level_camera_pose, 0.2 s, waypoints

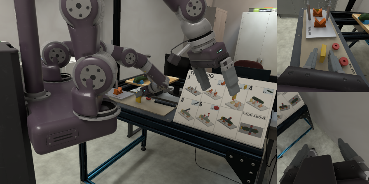R 228 151 538, 47 88 2, 38 -17 -91, 94. L 28 414 1224, -55 56 62, 77 4 64, 34. Base. Camera 477, 1 31 95, 100 -4 0
R557538384547588502538483409094 L507604556445556562577504564034 B500500500

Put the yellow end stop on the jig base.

L505606558445556563577504564034
